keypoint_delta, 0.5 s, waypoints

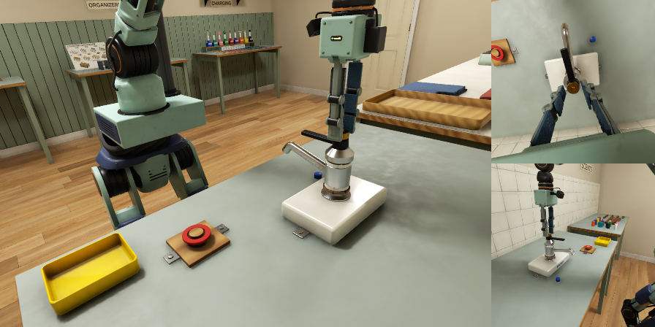R 169 182 509, 0 100 0, 68 0 73, 39. Base. Camera 374, -3 44 90, 100 6 0

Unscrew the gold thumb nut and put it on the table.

R499500501484500559517499439
